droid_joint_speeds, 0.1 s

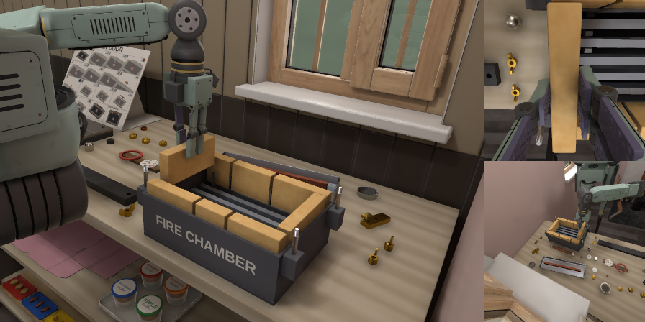R joints -78 106 70 122 66 97 -49, 589 82 174, 0 0 -100, 0 -100 0, 25. Torso joints 612. Base. Camera 57 -407 463, 76 51 -41, 57 -82 6

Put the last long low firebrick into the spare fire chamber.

[-0.06, -0.07, 0.08, 0.06, 0.10, -0.05, 0.04, 0.99, 0.000, 0.000, 0.000, 0.00]
